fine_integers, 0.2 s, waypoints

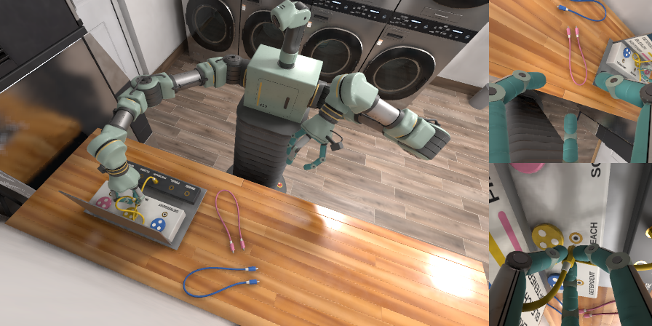R 662 -344 107, 21 12 -97, -81 57 -11, 9, tips 0 -13 145, 10 6 145, -12 6 145. L 422 139 314, 51 -25 -82, 70 -43 57, 66, tips 0 41 143, 35 -20 143, -35 -20 143. Base. Camera 832 73 866, -52 -12 -85, -34 94 8
66247,-34437,10689,-13465,25638,86,931,0,-1285,14531,1021,596,14525,-1172,630,14530,42161,13861,31357,22566,12943,4596,6564,0,4104,14333,3524,-2038,14345,-3532,-2025,14327,0,0,0

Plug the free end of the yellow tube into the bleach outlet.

66257,-34430,10686,-13469,25637,77,688,0,613,13434,-1281,-706,12824,1227,-771,12830,42183,13881,31335,22572,12941,4587,6563,0,4063,14374,3548,-2076,14360,-3590,-2036,14346,-3,14,0
